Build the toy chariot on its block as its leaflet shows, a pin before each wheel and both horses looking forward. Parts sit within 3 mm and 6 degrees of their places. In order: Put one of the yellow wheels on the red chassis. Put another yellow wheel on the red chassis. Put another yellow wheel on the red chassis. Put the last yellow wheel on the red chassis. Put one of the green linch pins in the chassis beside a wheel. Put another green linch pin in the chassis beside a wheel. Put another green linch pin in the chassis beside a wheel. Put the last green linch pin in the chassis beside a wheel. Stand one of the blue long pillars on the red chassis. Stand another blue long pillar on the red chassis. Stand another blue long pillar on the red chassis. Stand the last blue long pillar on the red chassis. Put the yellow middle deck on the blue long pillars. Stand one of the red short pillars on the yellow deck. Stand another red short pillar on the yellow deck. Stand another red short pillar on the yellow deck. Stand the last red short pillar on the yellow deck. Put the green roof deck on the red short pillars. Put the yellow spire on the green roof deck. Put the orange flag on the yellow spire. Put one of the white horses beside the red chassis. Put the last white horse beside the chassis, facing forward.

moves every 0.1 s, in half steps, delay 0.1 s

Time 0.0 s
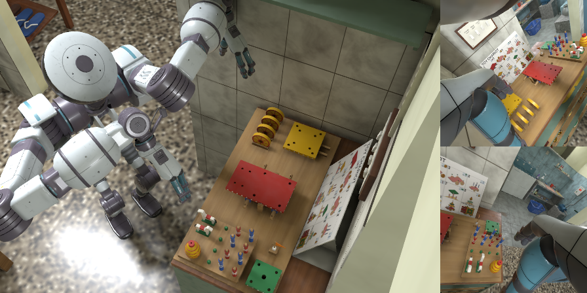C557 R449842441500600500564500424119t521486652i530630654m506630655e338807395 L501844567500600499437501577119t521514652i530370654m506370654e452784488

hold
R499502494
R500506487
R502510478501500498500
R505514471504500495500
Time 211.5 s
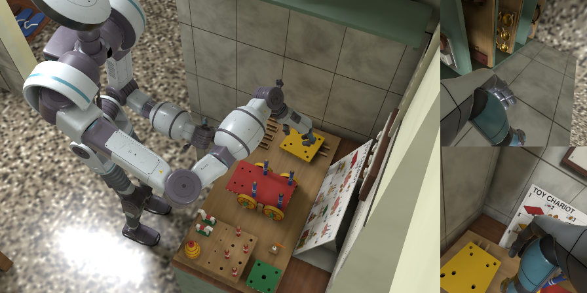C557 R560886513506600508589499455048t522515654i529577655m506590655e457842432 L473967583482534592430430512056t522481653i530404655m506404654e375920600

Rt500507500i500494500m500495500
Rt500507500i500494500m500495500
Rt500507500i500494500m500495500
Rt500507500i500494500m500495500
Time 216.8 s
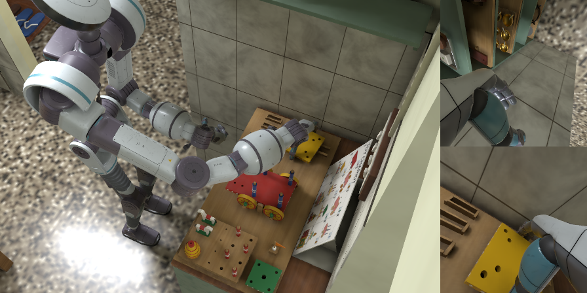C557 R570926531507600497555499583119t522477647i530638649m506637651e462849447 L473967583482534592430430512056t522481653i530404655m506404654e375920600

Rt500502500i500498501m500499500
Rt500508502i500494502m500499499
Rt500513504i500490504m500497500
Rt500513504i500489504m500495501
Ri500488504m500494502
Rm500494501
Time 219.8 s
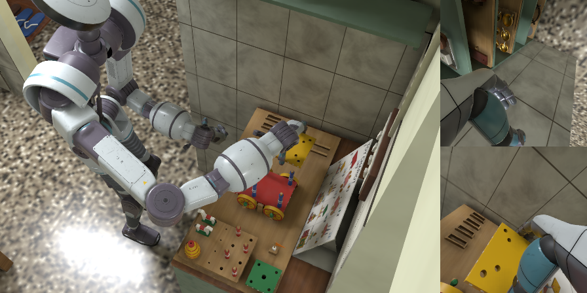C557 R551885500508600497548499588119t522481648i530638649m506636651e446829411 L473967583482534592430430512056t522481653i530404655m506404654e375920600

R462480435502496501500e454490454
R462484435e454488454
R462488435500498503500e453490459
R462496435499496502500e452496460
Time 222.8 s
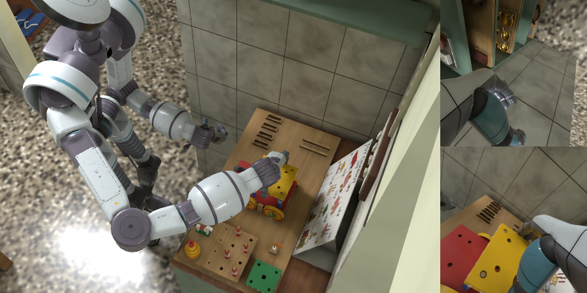C557 R534889470507600498543499590119t522480648i530638649m506637652e423831393 L473967583482534592430430512056t522481653i530404655m506404654e375920600

Rt501500500i500499500m500500501
R500502500t500499500i500501500m500501500
R500502500t500499499m500500499
Rt500499499i500500499m500500499
Rt500499499m500501499
Rt501495497i500504496m500505496
Rt498494497m500506496
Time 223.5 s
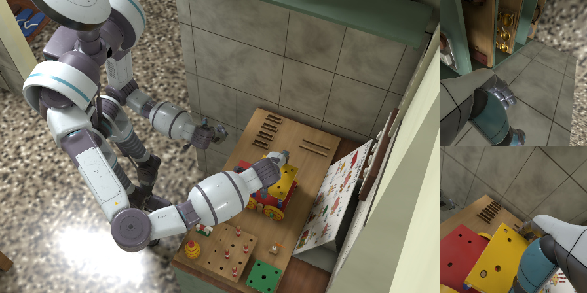C557 R534890470507600498543498590119t522477647i530639648m506638651e423832393 L473967583482534592430430512056t522481653i530404655m506404654e375920600

Rt498496498i500503498m500504497
Rt499500500
R499486502i500499501
R497460500t501501500
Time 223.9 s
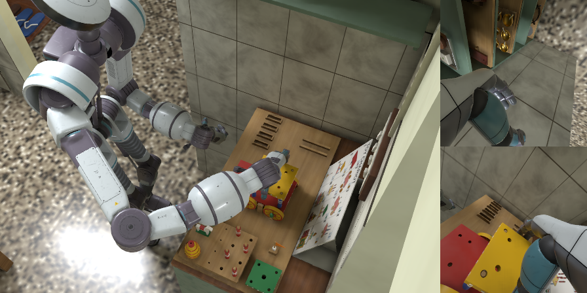C557 R534890470507600498543498590119t520473644i530643645m506643647e423831393 L473967583482534592430430512056t522481653i530404655m506404654e375920600

R491446493e493470487
R480456480
R470478467
R463490456500500500500
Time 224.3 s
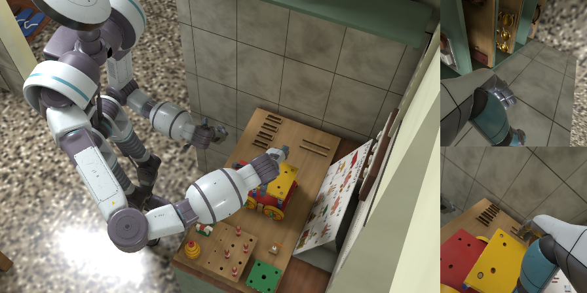C557 R532881468507600498543499590119t521474644i530643646m506643647e420827389 L473967583482534592430430512056t522481653i530404655m506404654e375920600

R466498456
R476500469
R490500487
R498500496
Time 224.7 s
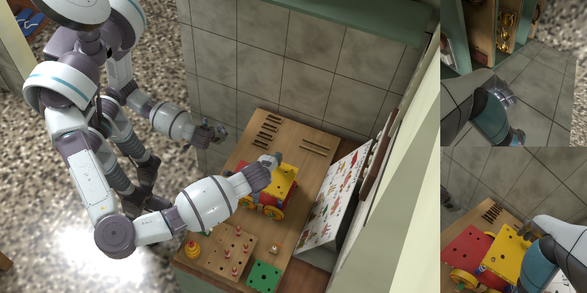C557 R526880461508600498543498590119t521474644i530643646m506643647e413827386 L473967583482534592430430512056t522481653i530404655m506404654e375920600

hold
hold
hold
Ri500499500
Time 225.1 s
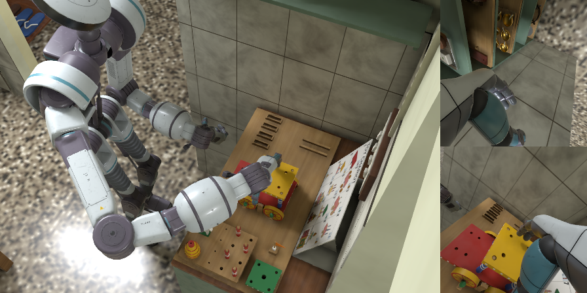C557 R526880460508600498543499590119t521474644i530643646m506643647e413827386 L473967583482534592430430512056t522481653i530404655m506404654e375920600

Rt500503503i501496503m500498502
Rt502508505i502490506m501494504
Rt503512507i503489507m502490506
Rt500511506m503490506
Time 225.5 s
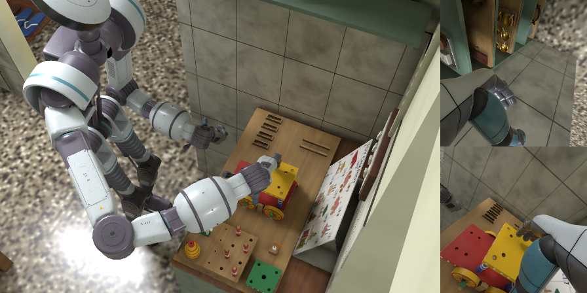C557 R526880460507600498543499590119t522478648i531636650m507639650e413826386 L473967583482534592430430512056t522481653i530404655m506404654e375920600

hold
Rt498502501i501498501
hold
hold
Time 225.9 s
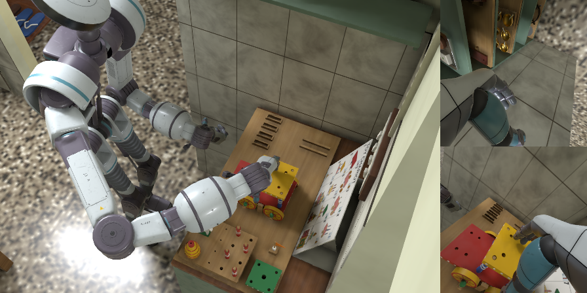C557 R526880460507600498543499590119t521486652i534630654m509631655e413826386 L473967583482534592430430512056t522481653i530404655m506404654e375920600

R494488495500512500500t500505501i500496501m500496500
R488478486502526501500t500508502i500493501m500493500
R475482470502542501500t500511502i500491501m500490500e448474472
R465496457503554500500t500512501i500491500m500489500e430476466
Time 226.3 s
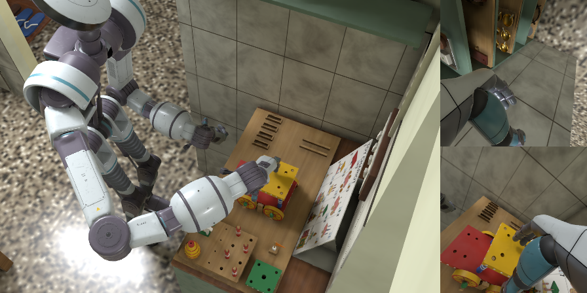C557 R524877458507600498553499585113t521492653i534624655m509625655e411825384 L473967583482534592430430512056t522481653i530404655m506404654e375920600

R459508448503560500500i500490500m500489500
R459518448504562501500i500490500m500489500
R461522449504562501500t500502498i500490500m500489500
R461526452503562502500t500505499i500489500m500489500
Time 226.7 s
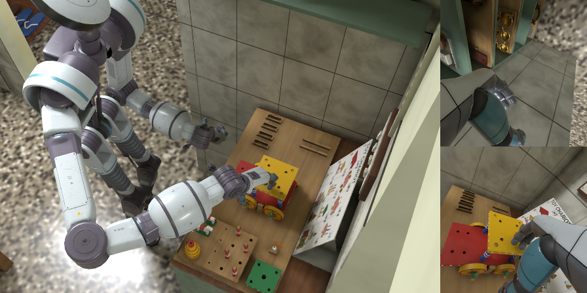C557 R515880447504600498587498550086t522503654i534610655m509609655e393822377 L473967583482534592430430512056t522481653i530404655m506404654e375920600

R461528452502560501500t500508500i500489500m500489500
R463530453502562501500t500510500i500489500m500489500
R464534455502562501500t500511500i500490500m500489500
R466538459502562501500t500510500i500489500m500489500e470510497
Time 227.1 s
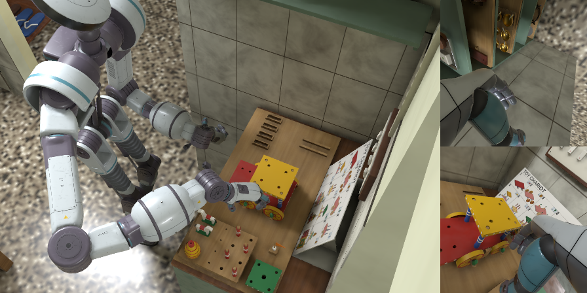C557 R508886437502600499600498508061t522514653i534596655m509595655e382824375 L473967583482534592430430512056t522481653i530404655m506404654e375920600

R469546461502562501500t500510500i500489500m500490500e480514500
R473550466502560501500t500510500i500489500m500490500e492524504
R480552477502554504500t500510500i500494500m500494500e508530506
R490544487500544503500t500511500i500495500m500495500e517526508
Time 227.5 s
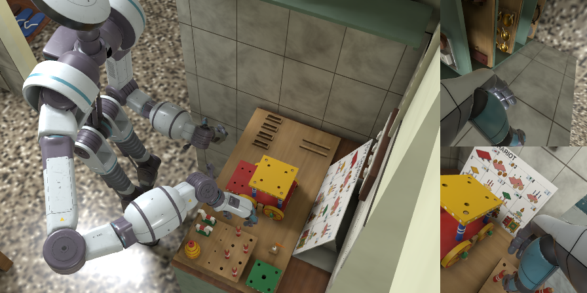C557 R502896430501600501594500467037t522526653i534583655m509583655e379828375 L473967583482534592430430512056t522481653i530404655m506404654e375920600

R498534493499526502500t500503500i500498500m500499500
R500526497t500503499i500496499m500496499
R499516502t500501500i500499500m500499500
Rt500505500m500499500
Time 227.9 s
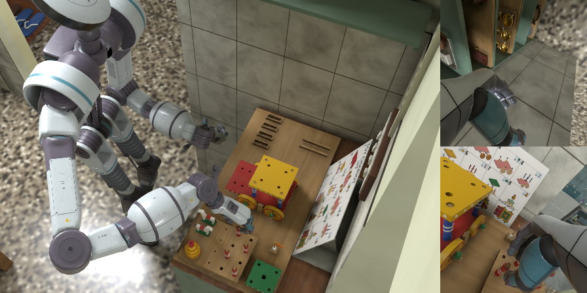C557 R502901429500600501590500456028t522531653i534579654m509580654e381830376 L473967583482534592430430512056t522481653i530404655m506404654e375920600

hold
Rt500505499i500498499m500498499
Rt499502500i500500499m500501500
Rm500501500
R501510498
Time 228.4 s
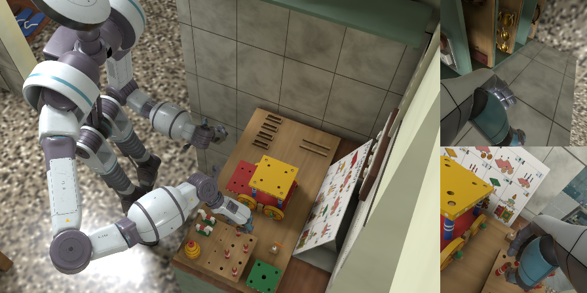C557 R502901430500600500590500456022t521536653i534579654m509580654e381830376 L473967583482534592430430512056t522481653i530404655m506404654e375920600

R501530498i500501501
R500544500
R500540500
R501522498t500504500i500497500m500497500
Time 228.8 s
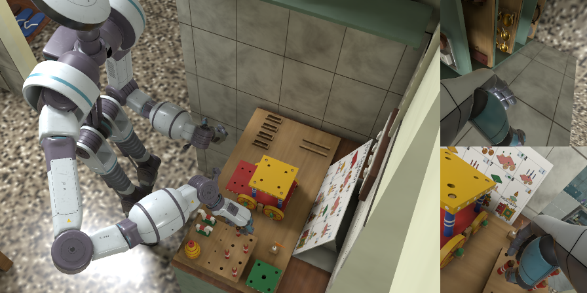C557 R502907430500600500590500457024t521536653i534581655m509580654e382833377 L473967583482534592430430512056t522481653i530404655m506404654e375920600

R500510500t500505500i500494500m500495500
Rt500505500i500494500
Rt500505500i500494500m500495500
Rt500505500i500494500m500495500
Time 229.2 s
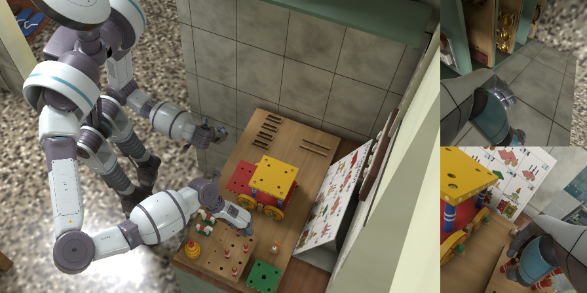C557 R502909430500600500590500457014t521541653i534575655m509576654e382834377 L473967583482534592430430512056t522481653i530404655m506404654e375920600

Rt500505500i500494500m500495500
Rt500501500i500498500m500499500
Rt501507497i499496498m500498498
Rt501513495i498494497m499495497
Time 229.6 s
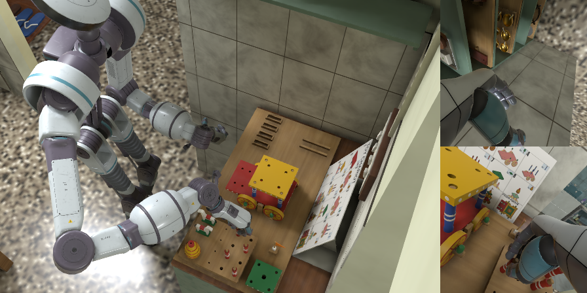C557 R502909430500600500590500457008t521543654i534571656m509573655e382834377 L473967583482534592430430512056t522481653i530404655m506404654e375920600

Rt502517494i498492497m499493497
hold
R500498500t502512497i499493498m500494498
R500488500t502512496
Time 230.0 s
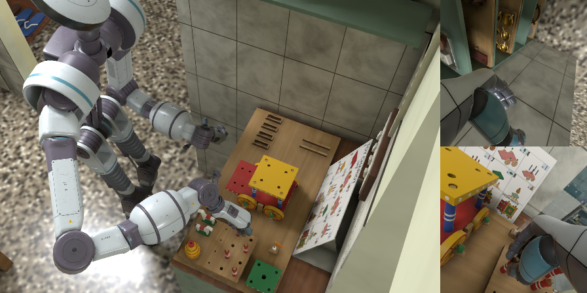C557 R502909430500600500590500457005t521545653i534570655m509572654e382834377 L473967583482534592430430512056t522481653i530404655m506404654e375920600

R500474500
R502450501
R502428504e503470492
R513404513e515464494
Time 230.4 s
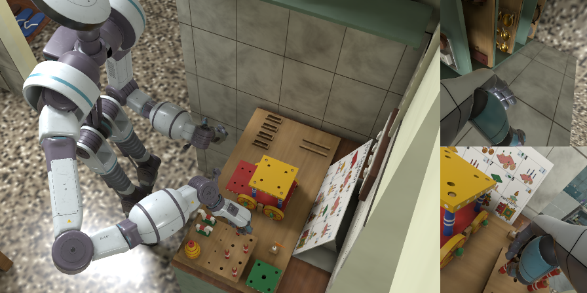C557 R502904430500600500590500457005t521545653i534570655m509572654e382832377 L473967583482534592430430512056t522481653i530404655m506404654e375920600

R526390525498500499500t502514496i498493497m500493497e534468499
R543386543i498492497e559476508
R557398557e585484518
R573410572e606488529
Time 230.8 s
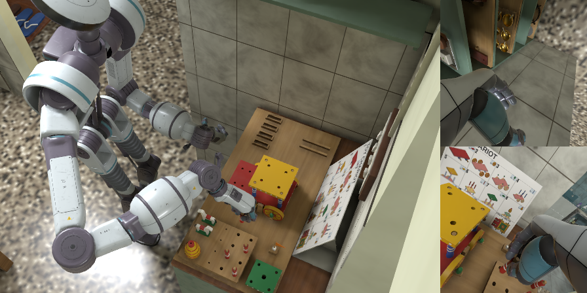C557 R506883434501600500590499456005t521545653i534570655m509572654e388826376 L473967583482534592430430512056t522481653i530404655m506404654e375920600

R585430583500500500500e621494540
R590442590498500499500e626494552
R592448594e626494560
R592452594e623492567
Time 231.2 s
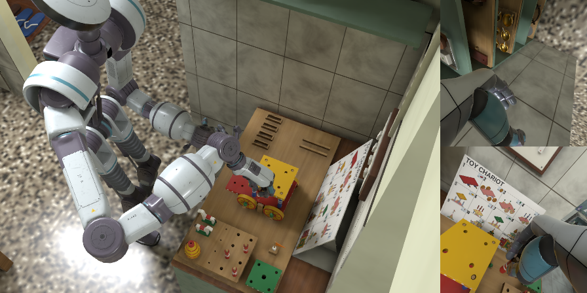C557 R524866452501600499590499456005t521545653i534570655m509572654e417824387 L473967583482534592430430512056t522481653i530404655m506404654e375920600

R593466595498500499500e618494573
R582488584e596498569
R564514567498500496500e568508555
R539532541
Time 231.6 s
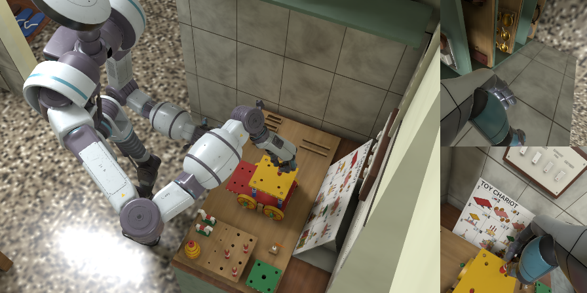C557 R540860469501600499590498457005t521545653i534570655m509572654e434823399 L473967583482534592430430512056t522481653i530404655m506404654e375920600

R515536517
R503520500
R498510496
hold
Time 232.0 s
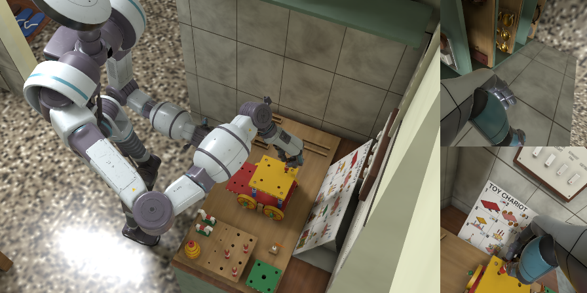C557 R546866474503600498590497456005t522546653i534570655m509572654e439826403 L473967583482534592430430512056t522481653i530404655m506404654e375920600

hold
hold
hold
hold
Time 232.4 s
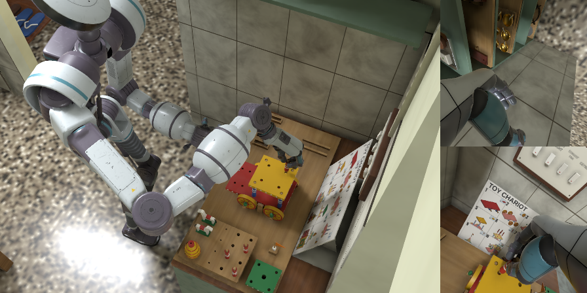C557 R546866474503600498590497456005t522546653i534570655m509572654e439826403 L473967583482534592430430512056t522481653i530404655m506404654e375920600

R500502500
R499506502
R499508502
R499510502
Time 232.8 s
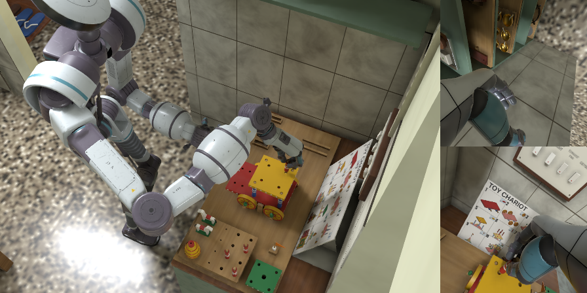C557 R546867474503600498590497456005t522546653i534570655m509572654e439826403 L473967583482534592430430512056t522481653i530404655m506404654e375920600

R500508500
R500508500
R500508500
R500510500
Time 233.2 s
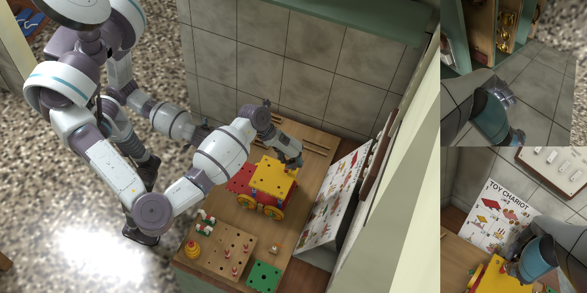C557 R545869474503600498590497456005t522546653i534570655m509572654e439827403 L473967583482534592430430512056t522481653i530404655m506404654e375920600

R500510500
R500508500
R500508500
R500508500
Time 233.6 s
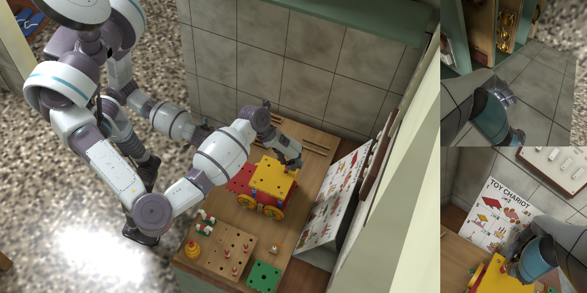C557 R545871474503600498590497456005t522546653i534570655m509572654e439828404 L473967583482534592430430512056t522481653i530404655m506404654e375920600

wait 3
Rt500507498i499497499m499496498
Rt501500500i500499500m500499500
Rt500499500i500501500m500501500
hold
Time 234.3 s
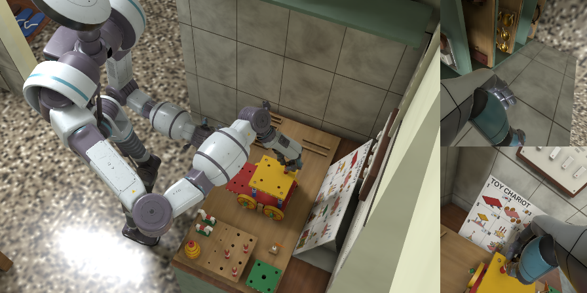C557 R545871474503600498590497456006t522545653i534570655m509573654e439829404 L473967583482534592430430512056t522481653i530404655m506404654e375920600

Rt500500499i500501500m500501500
Rt500499500i500501500m500501500
Rt500495500i500506500m500505500
Rt500494500i500508499m500507499
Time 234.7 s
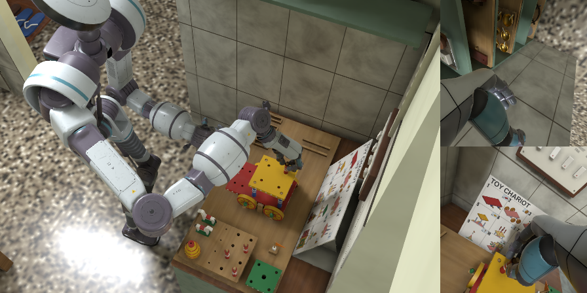C557 R545872474503600498590497456010t522543653i534572655m509575655e439829404 L473967583482534592430430512056t522481653i530404655m506404654e375920600

Ri500506500m500505500
Rt500498500i500502500m500501500
R500486500m500498500
R500460500m500498500e504476498
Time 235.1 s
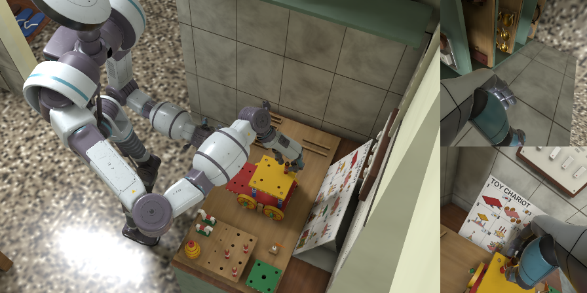C557 R545871474503600498590497456021t522537653i534579655m509580654e438829404 L473967583482534592430430512056t522481653i530404655m506404654e375920600

R495444494e499468492
R486448482
R472482461t500499500i500502500m500502500
R457514434502500501500
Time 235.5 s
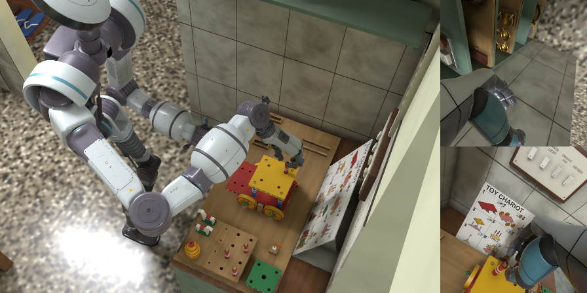C557 R544862472503600498590496456021t522537653i534578655m509578654e438824402 L473967583482534592430430512056t522481653i530404655m506404654e375920600

R446546410e417514441
R440562401502500501500e404514438
R439566399e398514442
R439566399500500503500e396514448
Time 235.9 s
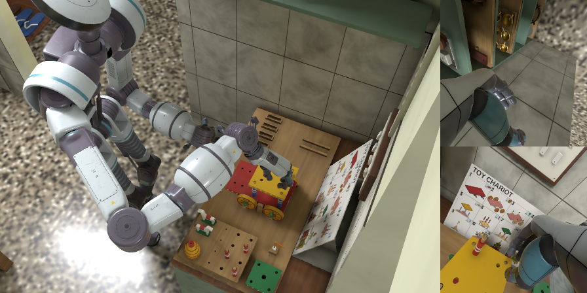C557 R533871454503600499590497456023t522536653i534580655m509580654e423826391 L473967583482534592430430512056t522481653i530404655m506404654e375920600

R439568399e397512453
R442566399502500501500e396506458
R439568399e397502463
R439568399502500501500e400498468
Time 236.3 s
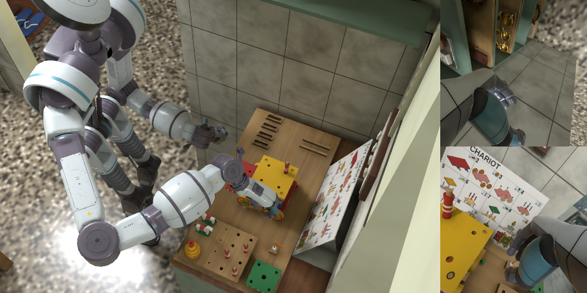C557 R519887431501600499590498457023t522536653i534580655m509580654e397828379 L473967583482534592430430512056t522481653i530404655m506404654e375920600

R442564405
R451560416502500501500
R464546442
R479532468
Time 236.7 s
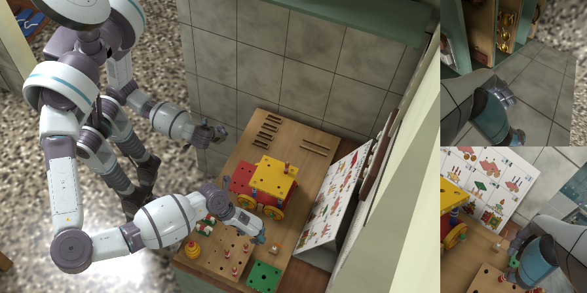C557 R509899414501600500590500457023t522536653i534580655m509580654e381828375 L473967583482534592430430512056t522481653i530404655m506404654e375920600

R494518488
R500510497
hold
hold
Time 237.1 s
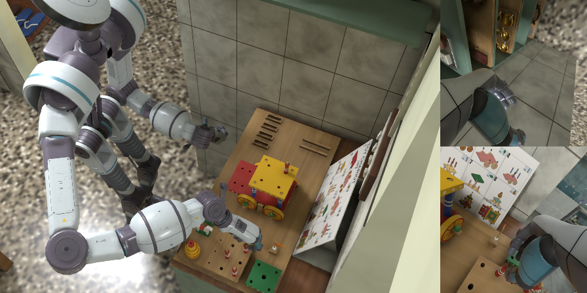C557 R509901413501600500590500457023t522536653i534580655m509580654e380829375 L473967583482534592430430512056t522481653i530404655m506404654e375920600

hold
R500520500500500503500
R500538500
R500544500
R500530500t500501500i500498500m500499500
